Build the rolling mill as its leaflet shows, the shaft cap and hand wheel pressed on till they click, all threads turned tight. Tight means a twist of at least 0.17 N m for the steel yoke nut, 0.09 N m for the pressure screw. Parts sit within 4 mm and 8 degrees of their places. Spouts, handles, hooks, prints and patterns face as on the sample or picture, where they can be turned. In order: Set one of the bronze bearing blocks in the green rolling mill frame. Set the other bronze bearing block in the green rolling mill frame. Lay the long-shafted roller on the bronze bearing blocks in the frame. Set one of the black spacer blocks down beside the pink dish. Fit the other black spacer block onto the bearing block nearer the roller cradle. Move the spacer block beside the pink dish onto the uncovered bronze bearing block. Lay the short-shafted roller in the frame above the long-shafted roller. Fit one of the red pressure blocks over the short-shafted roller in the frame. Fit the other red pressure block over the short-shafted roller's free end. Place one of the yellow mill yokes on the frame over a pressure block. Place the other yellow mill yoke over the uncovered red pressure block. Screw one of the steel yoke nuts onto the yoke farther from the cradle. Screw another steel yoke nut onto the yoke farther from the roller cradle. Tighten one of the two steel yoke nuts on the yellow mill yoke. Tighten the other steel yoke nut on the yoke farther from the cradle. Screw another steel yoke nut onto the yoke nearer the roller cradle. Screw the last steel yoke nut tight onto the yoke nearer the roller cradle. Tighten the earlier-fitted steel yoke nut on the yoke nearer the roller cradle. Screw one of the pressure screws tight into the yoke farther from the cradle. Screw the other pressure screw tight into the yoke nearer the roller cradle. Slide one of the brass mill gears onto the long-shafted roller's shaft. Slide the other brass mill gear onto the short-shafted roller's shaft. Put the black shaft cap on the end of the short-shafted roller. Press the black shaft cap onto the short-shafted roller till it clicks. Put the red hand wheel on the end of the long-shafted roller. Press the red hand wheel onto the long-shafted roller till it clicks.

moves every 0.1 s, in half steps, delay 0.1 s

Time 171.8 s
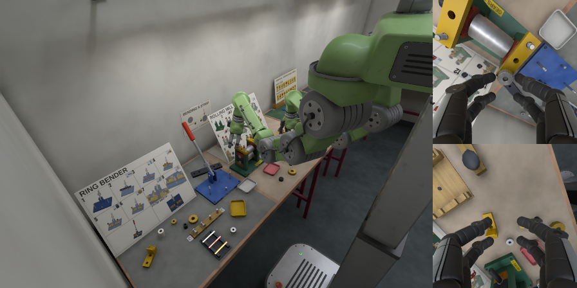C535 R589680509500600500527500404039t518473646i518527646m482528647r482473646e627635444 L511666485484599502491500400030t518523647i518477647m482477647r482523647e546622413

L503498491500446500500
hold
L500498497500498500500
hold
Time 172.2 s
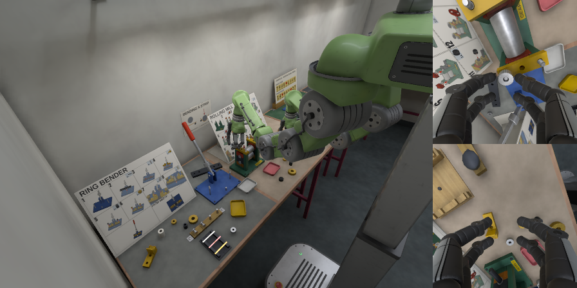C535 R589680509500600500527500404039t518473646i518527646m482528647r482473646e627635444 L512666484485599495533500406029t518523647i518477647m482477647r482523647e546621415

Lt500497500i500503500m500503500r500497500
Lt500492500i500509500m500508500r500491500
L498498496501500499500t500496500i500503500m500503500r500497500
Lt500491496i500513495m500513495r500486495
Lt500479490i500529485m500528486r500472485
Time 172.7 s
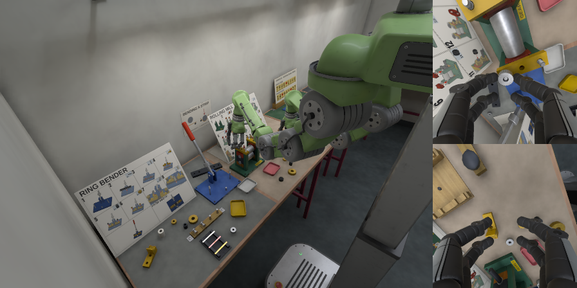C535 R589680509500600500527500404039t518473646i518527646m482528647r482473646e627635444 L512666484485599495533500406021t518519647i518482647m482482647r482517647e546621415

L500498497t500468482i500543471m500541473r500459472
L501498499500506500500t500468481i500544469r500468476
L499498501500532500500t500466480i500546468m500532477r500468477
L500496506500564500500i500545469
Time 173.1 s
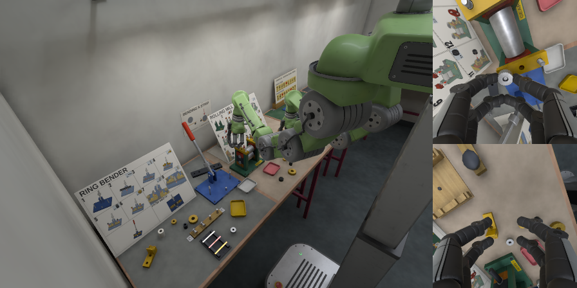C535 R589680509500600500527500404039t518473646i518527646m482528647r482473646e627635444 L511667484485599495532500405017t518517646i518484645m482495641r482504640e546621415

L500496508501586501500
L502498510501596501500
L505496510500600500500
L506496508500600500500
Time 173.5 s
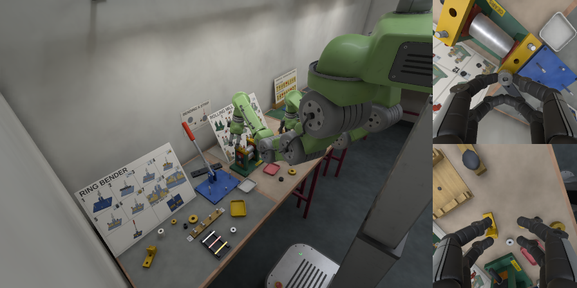C535 R589680509500600500527500404039t518473646i518527646m482528647r482473646e627635444 L511667486484599504476500403017t518516645i518484645m482495641r482504641e546623412

L507498507501600499500
L510498507500600500500
L512498505500602500500
L513496501500602500500
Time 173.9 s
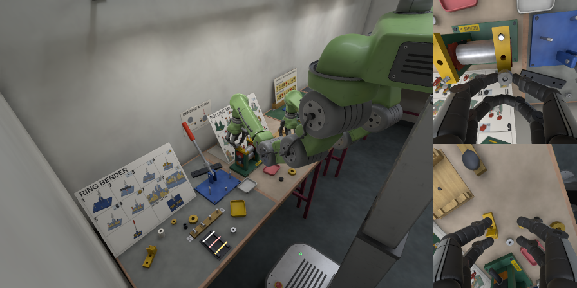C535 R589680509500600500527500404039t518473646i518527646m482528647r482473646e627635444 L513667489491599513417500445017t518516645i518484645m482495641r482504641e546624410

L513498498500600500500
L513498498501600501500
L513498495500602500500
L511496491500602500500
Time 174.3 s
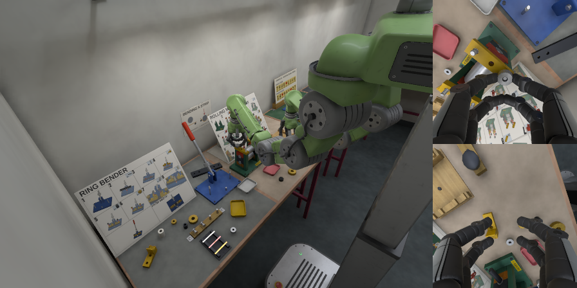C535 R589680509500600500527500404039t518473646i518527646m482528647r482473646e627635444 L516667489502599516401500516017t518516645i518484645m482495641r482504641e544623410

L510498490500600500500
L508498488500600500500
L507498487500594500500
L504496487503580500500
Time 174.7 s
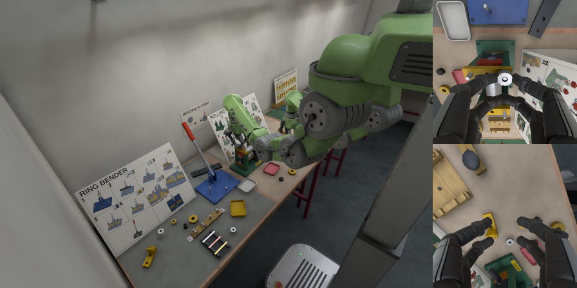C535 R589680509500600500527500404039t518473646i518527646m482528647r482473646e627635444 L519667488513599510438500578017t518516645i518484645m482495641r482504641e542619412

L503498491501548501500
L500498494500518500500
hold
hold
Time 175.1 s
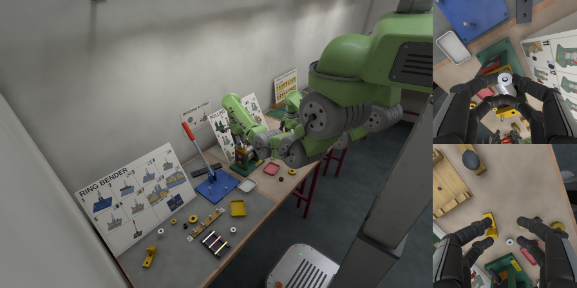C535 R589680509500600500527500404039t518473646i518527646m482528647r482473646e627635444 L520667486516599505471500596017t518516645i518484645m482495641r482504641e541617413

Lt500474487i500537478m500525484r500475484
Lt500491497i500514495m500509496r500491496
Lt500501500i500500501m500500501r500500501
Lt500501500i500499500m500499500r500501500
Lt500501499i500499499m500499499r500501499
Lt500502499i500499499m500499499r500501499
